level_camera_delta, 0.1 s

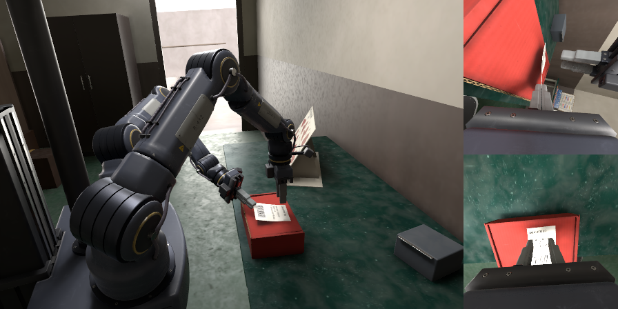R 131 476 812, 3 100 0, 10 0 -100, 30. L 35 507 827, 66 37 -65, 27 -93 -26, 0. Base. Camera 622, -2 37 93, 100 6 0

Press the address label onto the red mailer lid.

R500517499500500500500 L499511503500500500500
